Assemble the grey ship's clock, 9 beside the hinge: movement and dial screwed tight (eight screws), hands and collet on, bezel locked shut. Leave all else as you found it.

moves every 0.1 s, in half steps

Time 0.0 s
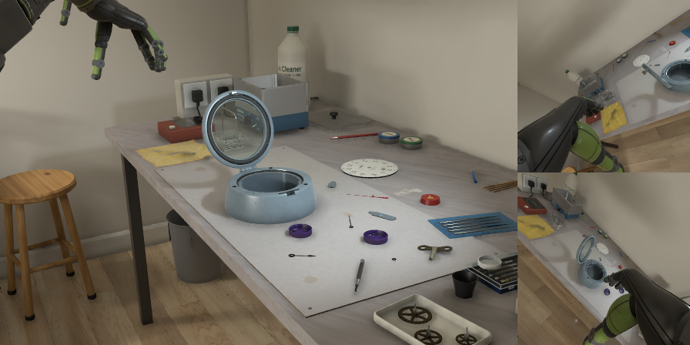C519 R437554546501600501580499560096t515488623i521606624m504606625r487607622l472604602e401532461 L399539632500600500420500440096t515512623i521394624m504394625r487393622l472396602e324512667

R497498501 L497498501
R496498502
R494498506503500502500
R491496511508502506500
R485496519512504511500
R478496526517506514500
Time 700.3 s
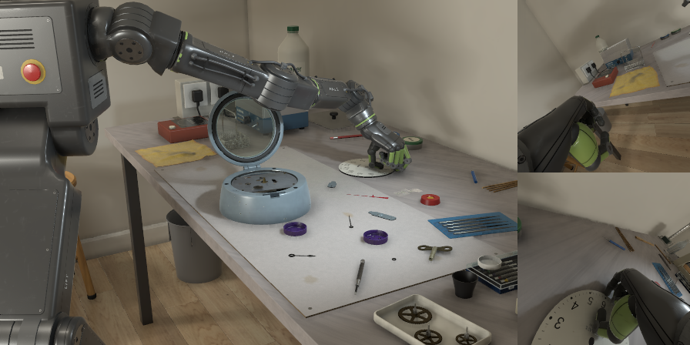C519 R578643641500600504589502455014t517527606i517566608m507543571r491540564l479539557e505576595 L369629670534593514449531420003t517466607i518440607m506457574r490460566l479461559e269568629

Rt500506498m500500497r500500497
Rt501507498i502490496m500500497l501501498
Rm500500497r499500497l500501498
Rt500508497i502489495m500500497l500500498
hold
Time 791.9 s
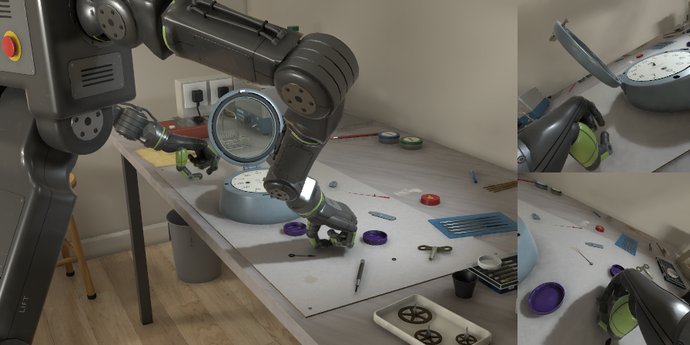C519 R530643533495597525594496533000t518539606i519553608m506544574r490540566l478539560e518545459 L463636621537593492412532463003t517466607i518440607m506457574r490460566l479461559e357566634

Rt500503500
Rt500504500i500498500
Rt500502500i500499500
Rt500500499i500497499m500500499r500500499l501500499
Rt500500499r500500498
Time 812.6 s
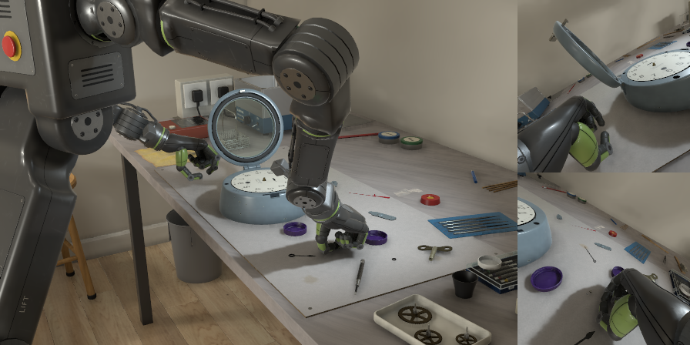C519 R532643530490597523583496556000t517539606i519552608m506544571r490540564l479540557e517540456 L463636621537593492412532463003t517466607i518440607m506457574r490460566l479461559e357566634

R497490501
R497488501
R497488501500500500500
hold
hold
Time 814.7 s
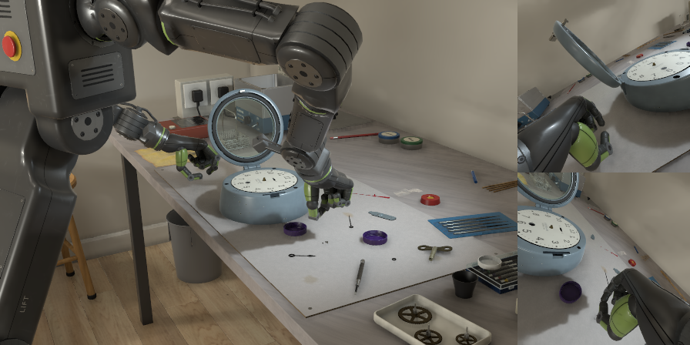C519 R526629542497599511553492584000t517539607i519551608m506544568r490541561l478540555e518535457 L463636621537593492412532463003t517466607i518440607m506457574r490460566l479461559e357566634

R479474534493464488500
R479474534492464487500
R479474534494466487500
R478476533493466488500
R479478532493466488500
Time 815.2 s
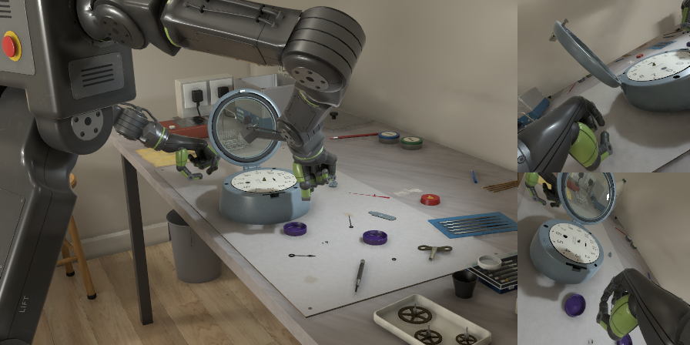C519 R521623551506600505523494597000t517539607i519551608m506544568r490541561l478540555e520537460 L463636621537593492412532463003t517466607i518440607m506457574r490460566l479461559e357566634

R478482529497464491500
R475486527498464492500
R474490521500464493500
R473494518502464494500
R473496518502464494500
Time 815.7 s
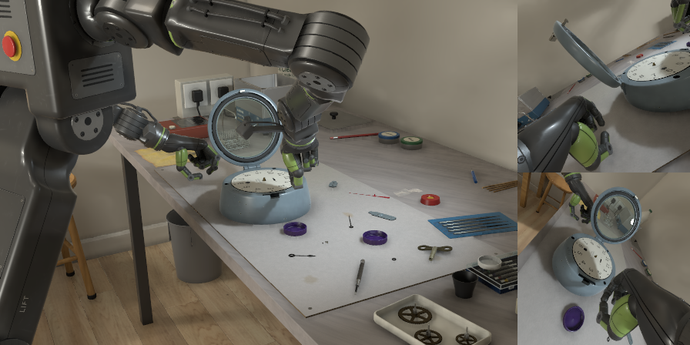C519 R515620558511599506489495599000t517539607i519551608m506544568r490541561l478540555e522538465 L463636621537593492412532463003t517466607i518440607m506457574r490460566l479461559e357566634

R473496518502464494500
R472498517501462496500
R472498517501462496500
R472498517503464495500
R472498517503464495500
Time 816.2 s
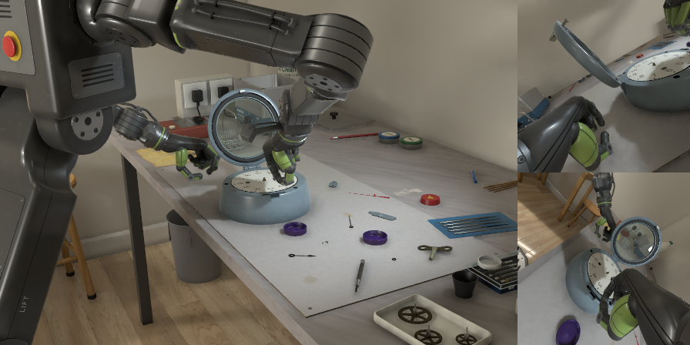C519 R508620563513598512456495589000t517539607i519551608m506544568r490541561l478540555e525540471 L463636621537593492412532463003t517466607i518440607m506457574r490460566l479461559e357566634

R472496517502462497500
R470498516502462497500
R472498517503464495500e509504530
R473498516503464495500
R473496516505464496500
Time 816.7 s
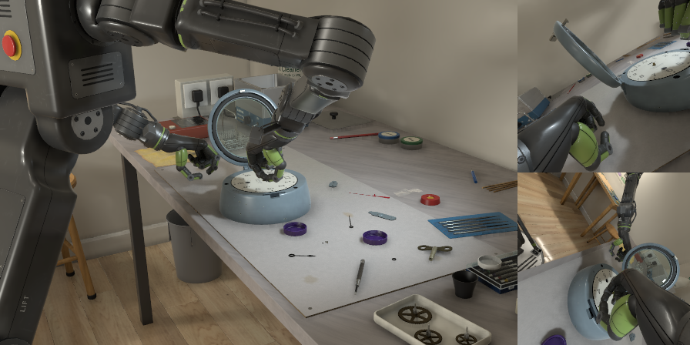C519 R501620568512598519428495569000t517539607i519551608m506544568r490541561l478540555e527541478 L463636621537593492413532463003t517466607i518440607m506457574r490460566l479461559e357566633

R471498514507464497500
R471498514507464497500
R473498516507464497500
R473498516507464497500
R471498514507464497500
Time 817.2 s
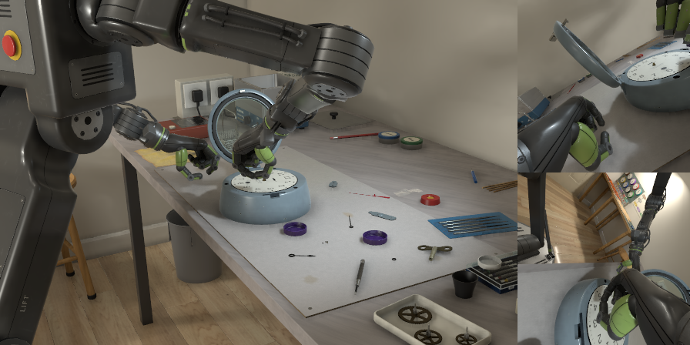C519 R493620573506596528409494540000t517539607i519551608m506544568r490541561l478540555e528545485 L463636621537593492413532463003t517466607i518440607m506457574r490460566l479461559e357566633

R471498514505464496500
R473498516505464496500
R473496516507464497500e502508540
R474498514508466498500
R483500508517474499500
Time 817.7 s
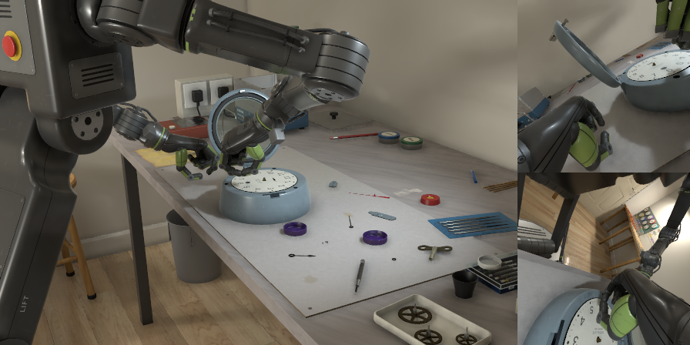C519 R486620578498594534400496507000t517539607i519551608m506544568r490541561l478540555e528549495 L463636621537593492413532463003t517466607i518440607m506457574r490460566l479461559e357566634

R491504499528482502500
R497504493534488503500
R497506493537490503500
R499506494537490503500
R499508494535492502500
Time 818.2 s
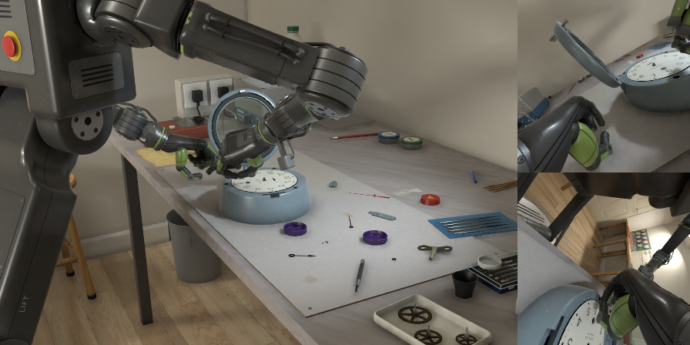C519 R485621578490580560400494492000t517539607i519551608m506544568r490541561l478540555e525553487 L463636621537593492413532463003t517466607i518440607m506457574r490460566l479461559e357566634

R501512496532494502500
R499514497528496502500
R499508497518500502500
R498502499
hold
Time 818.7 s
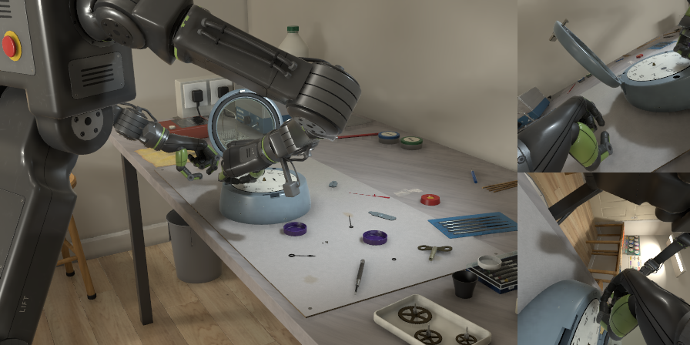C519 R485623578488566574401494489000t517539607i519551608m506544568r490541561l478540555e522558481 L463636621537593492412532463003t517466607i518440607m506457574r490460566l479461559e357566634

hold
hold
hold
hold
R498500499502486501500
R499500497503474502500
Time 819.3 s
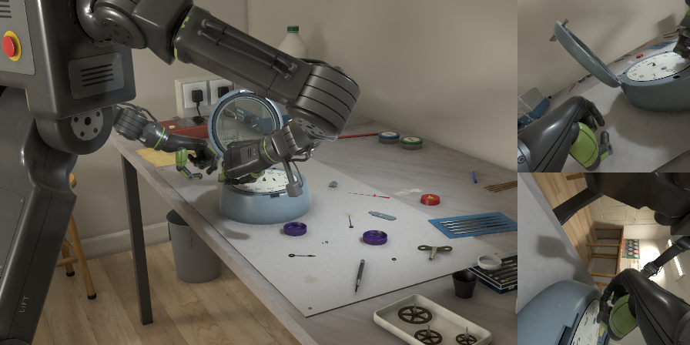C519 R485623578482565574402493482000t517539607i519551608m506544568r490541561l478540555e522558482 L463636621537593492413532463003t517466607i518440607m506457574r490460566l479461559e357566634

R501500498503470502500e503508531
R500502500503470502500
R498500499505468503500
R498500499503470502500
R500500500502484501500
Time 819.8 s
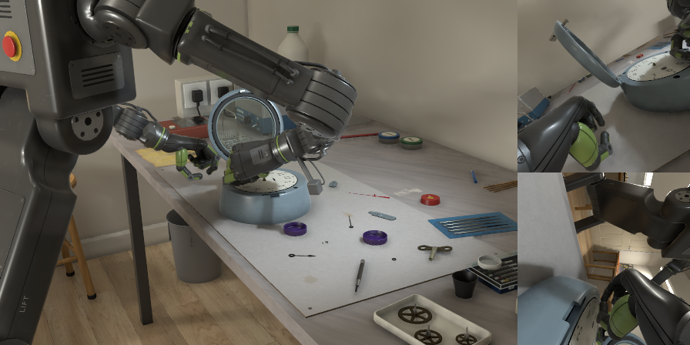C519 R484624577461562568411492456000t517539607i519551608m506544568r490541561l478540555e522561491 L463636621537593492412532463003t517466607i518440607m506457574r490460566l479461559e357566634

hold
hold
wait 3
R498500499
hold
hold
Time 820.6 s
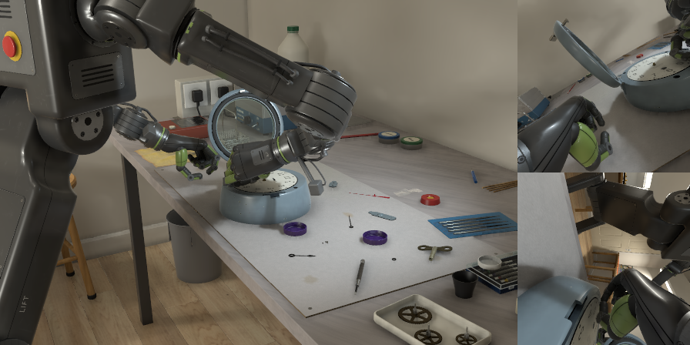C519 R484624577461562568411492456000t517539607i519551608m506544568r490541561l478540555e522562491 L463636621537593492413532463003t517466607i518440607m506457574r490460566l479461559e357566634

R498498499500498500500
hold
hold
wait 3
R497494501487504491500
R496490502474508485500
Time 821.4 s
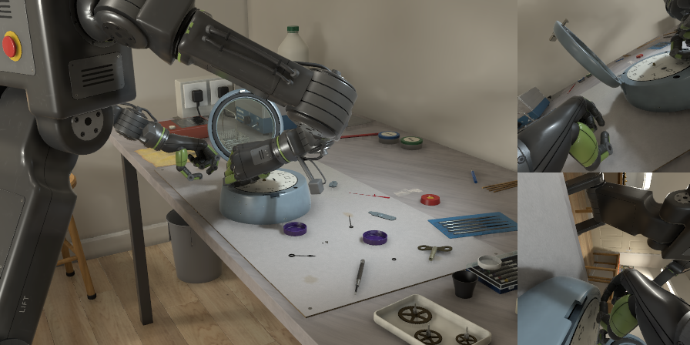C519 R484624577462566565410492456000t517539607i519551608m506544568r490541561l478540555e522561492 L463636621537593492412532463003t517466607i518440607m506457574r490460566l479461559e357566634

R496490502469508482500
R497490501468510483500e514474526
R499490502468514486500e512474525
R499492502471518490500e510480521
R500494500473522494500
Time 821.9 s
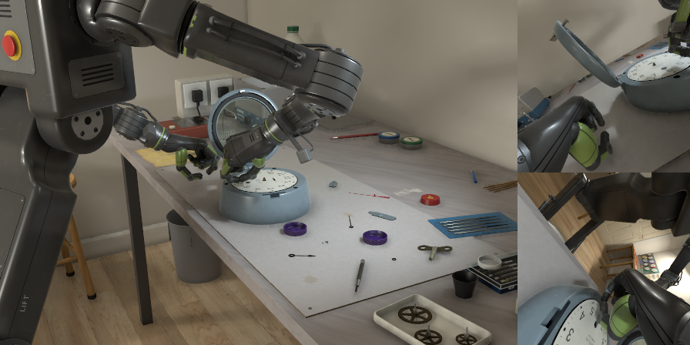C519 R485623577479586546405494469000t517539607i519551608m506544568r490541561l478540555e526554497 L463636621537593492413532463003t517466607i518440607m506457574r490460566l479461559e357566634

R503494499476526496500
R506494499478530497500
R506496499479532498500
R504498501478530500500
R504496501478530500500
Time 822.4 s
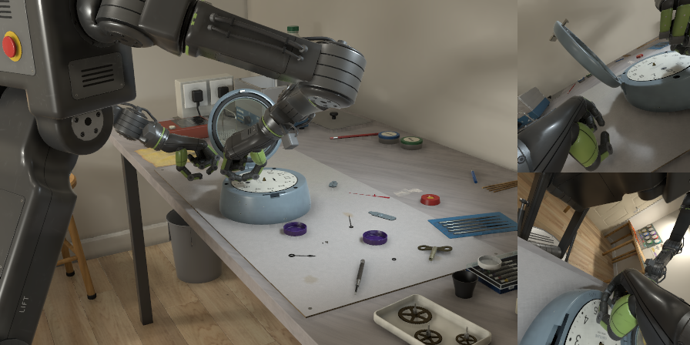C519 R487623577491595531400492498000t517539607i519551608m506544568r490541561l478540555e527552498 L463636621537593492413532463003t517466607i518440607m506457574r490460566l479461559e357566634

R506496502479530498500
R507496500481530499500
R507498500482532502500
R506498499482534502500e504486501
R506498499483534503500
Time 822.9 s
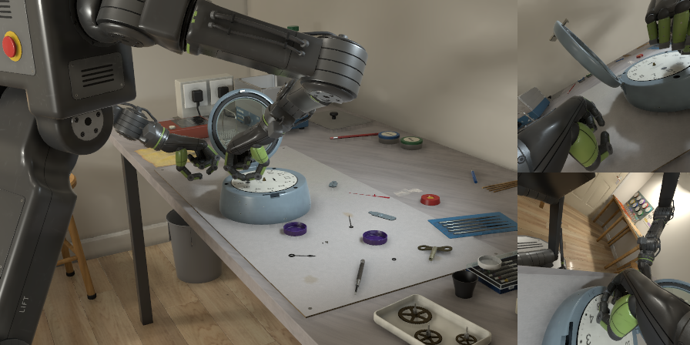C519 R489623577497599514404493529000t517539607i519551608m506544568r490541561l478540555e528549498 L463636621537593492413532463003t517466607i518440607m506457574r490460566l479461559e357566634

R507496500487534506500
R507498497488534507500
R507498497489534505500
R508500498491534506500
R508498498492534509500
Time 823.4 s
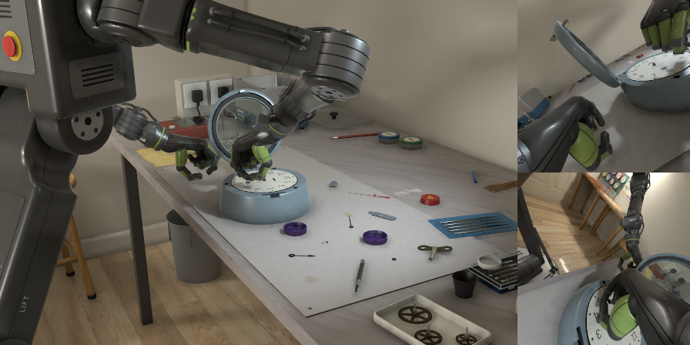C519 R491623576494600504419493559000t517539607i519551608m506544568r490541561l478540555e528548495 L463636621537593492413532463003t517466607i518440607m506457574r490460566l479461559e357566634

R507498497492534509500
R508498498491536506500
R508500498491536506500
R508498498493536507500e502488489
R507498497493536507500
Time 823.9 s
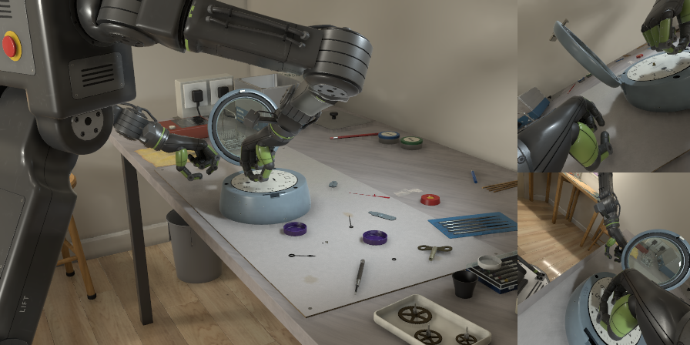C519 R494623576487599499444493583000t517539607i519551608m506544568r490541561l478540555e528546491 L463636621537593492413532463003t517466607i518440607m506457574r490460566l479461559e357566634

R507498497493534507500
R507500497493534507500
R506500499496536507500
R504500498497536508500
R502502497497536508500
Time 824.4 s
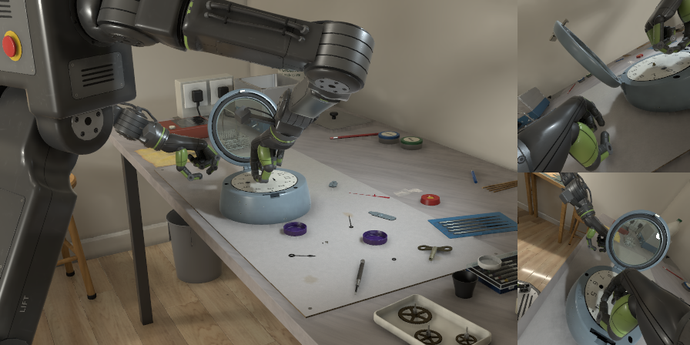C519 R496623575479598500474495597000t517539607i519551608m506544568r490541561l478540555e528544487 L463636621537593492413532463003t517466607i518440607m506457574r490460566l479461559e357566634

R502502497499536509500
R499502497499536509500
R499502497499536509500
R499502497500538507500
R499502497500538507500
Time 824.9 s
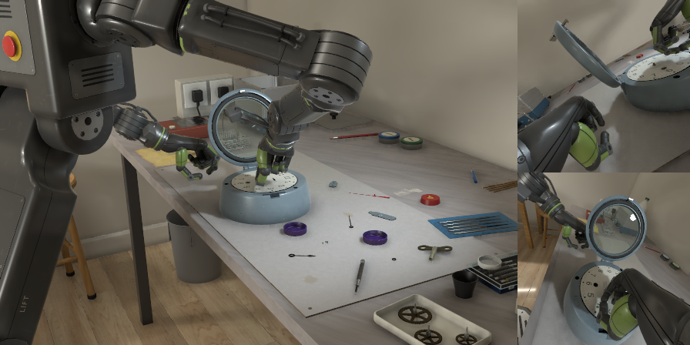C519 R496624575473596507509495599000t517539607i519551608m506544568r490541561l478540555e526547481 L463636621537593492412532463003t517466607i518440607m506457574r490460566l479461559e357566634

R499502497500536507500
R499504497502536508500
R498502499502534508500
R498500499499522504500
hold
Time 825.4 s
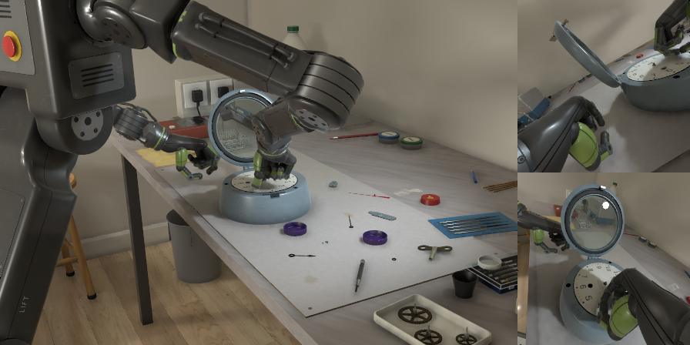C519 R496625575470594516538496593000t517539607i519551608m506544568r490541561l478540555e522554476 L463636621537593492413532463003t517466607i518440607m506457574r490460566l479461559e357566634

R497498501500502500500
hold
hold
hold
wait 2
R498502499
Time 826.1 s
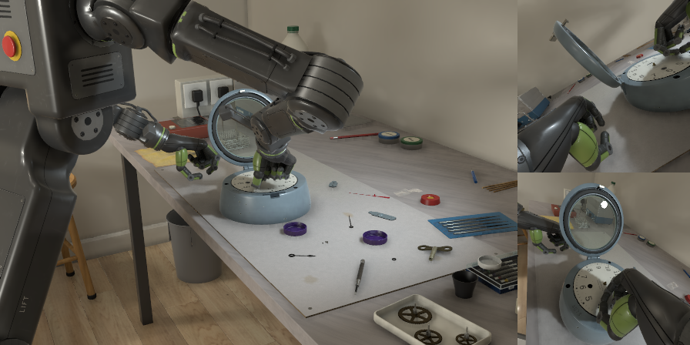C519 R496625575470594516539496592000t517539607i519551608m506544568r490541561l478540555e522554476 L463636621537593492413532463003t517466607i518440607m506457574r490460566l479461559e357566634

R498504499
R497504498
R498502499
R498502499t501502499
Ri500498499m500500501
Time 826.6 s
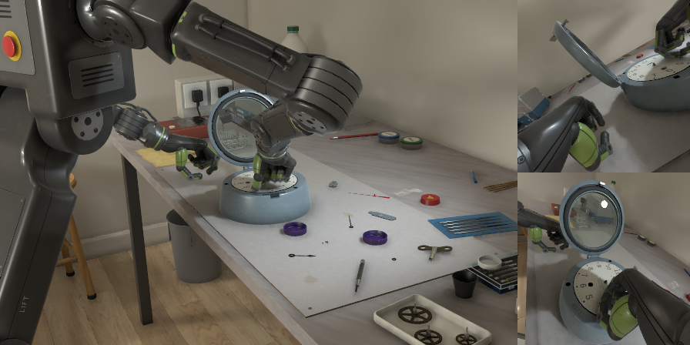C519 R496627575470594516538496592000t517539607i519551608m506544568r490541561l478540555e522555476 L463636621537593492413532463003t517466607i518440607m506457574r490460566l479461559e357566634

R498500499r500500501
Rt500502499l501500501
Rm500500501
hold
Rm500500501r500500501
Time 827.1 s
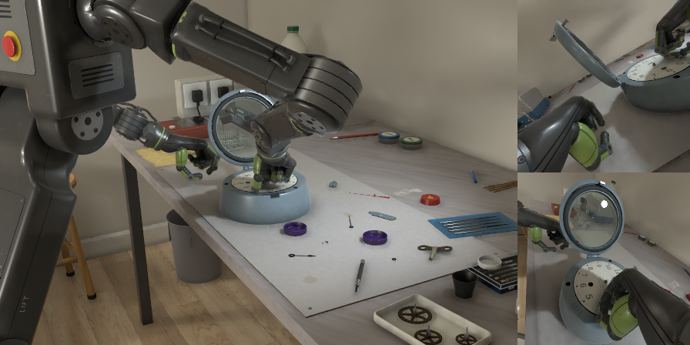C519 R496627575470594516538496592000t517539607i519551608m507543570r490541563l479540556e522555476 L463636621537593492413532463003t517466607i518440607m506457574r490460566l479461559e357566634

Rm500500501
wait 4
R498500499l500500501
hold
Rm500500501
hold
hold
hold
R497500501
hold
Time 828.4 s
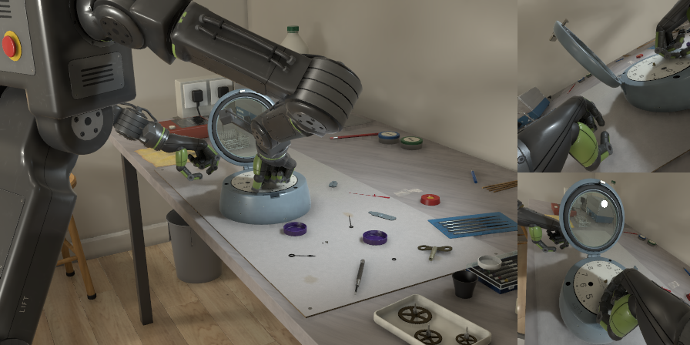C519 R496627575470594516538496592000t517539607i519551608m507543571r490541563l479540557e521555476 L463636621537593492413532463003t517466607i518440607m506457574r490460566l479461559e357566634

R498498499
hold
hold
hold
R498500499
hold
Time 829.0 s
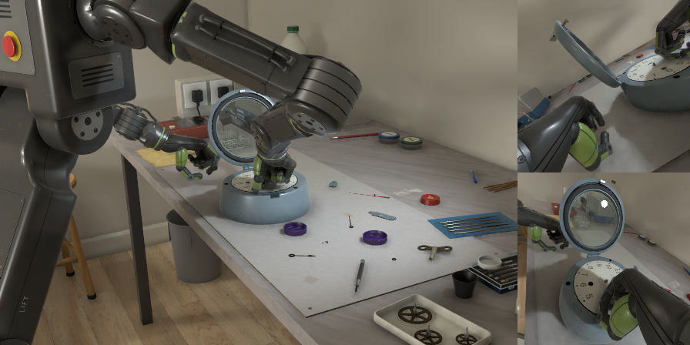C519 R496627575470594517538496592000t517539606i519551608m507543571r490541563l479540557e521555476 L463636621537593492413532463003t517466607i518440607m506457574r490460566l479461559e357566634

hold
Rt500501499i500501499r500500501
Rt500500499m500500502r500500502l500500501
Rt500495500i499506500
Rt500497500m500500502l500500501
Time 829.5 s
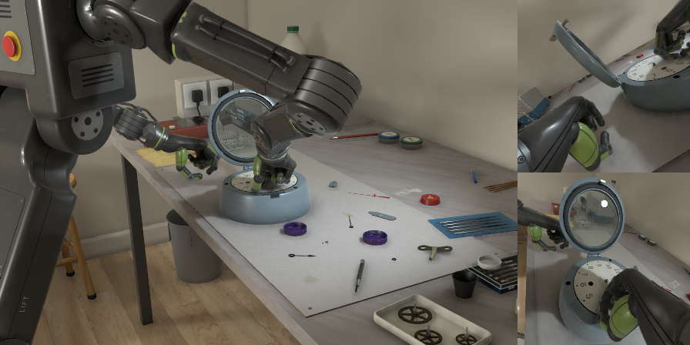C519 R496628575470594516538496592000t517537606i519555608m507543573r490541565l479540558e521556476 L463636621537593492413532463003t517466607i518440607m506457574r490460566l479461559e357566634

Rr500500501l500500501
hold
hold
hold
hold
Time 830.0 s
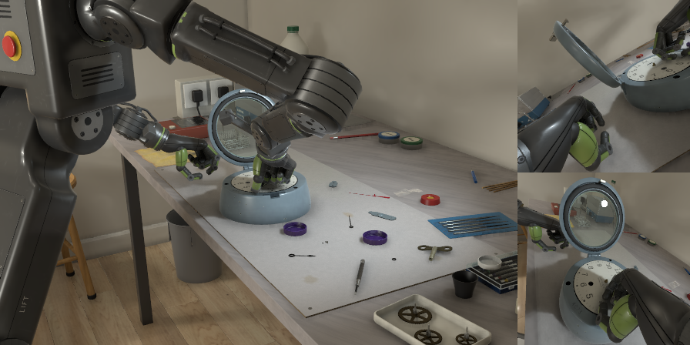C519 R496627575470594516538496592000t517537606i518558608m507543573r490541566l478540559e521556476 L463636621537593492413532463003t517466607i518440607m506457574r490460566l479461559e357566634

Rt500499501
hold
hold
hold
hold
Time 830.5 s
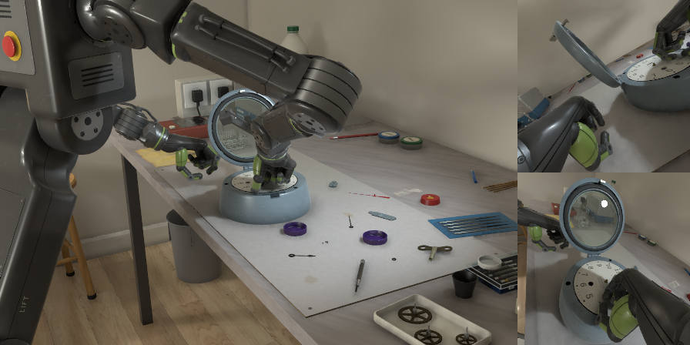C519 R496627575470594516538496592000t517536606i518558608m507543573r490541566l478540559e521555476 L463636621537593492413532463003t517466607i518440607m506457574r490460566l479461559e357566634

hold
hold
hold
hold
hold
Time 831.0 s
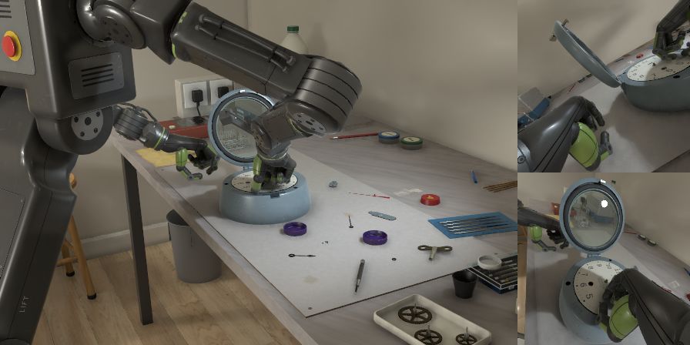C519 R496627575470594516538496592000t517536606i518558608m507543573r490541566l478540559e521555476 L463636621537593492413532463003t517466607i518440607m506457574r490460566l479461559e357566634

R496498499501488503500
R494498501502474504500
R496496502502470504500t500499501
R497496501501470506500
R497498501501476506500e521462533
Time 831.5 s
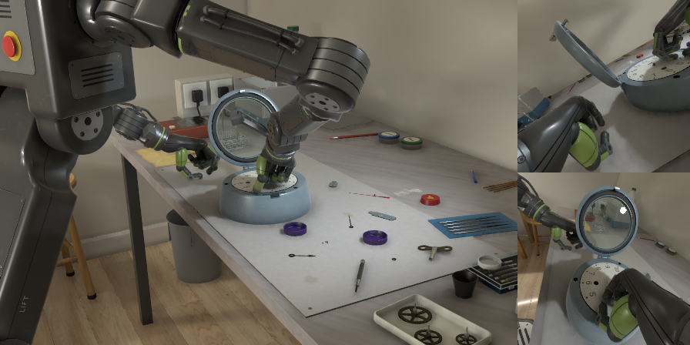C519 R495627575463592510517496599000t518536607i518558608m507543573r490541566l478540559e525549481 L463636621537593492413532463003t517466607i518440607m506457574r490460566l479461559e357566634

R499498502501486503500
hold
hold
hold
Rt500500499
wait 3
Rm500500501
hold
hold
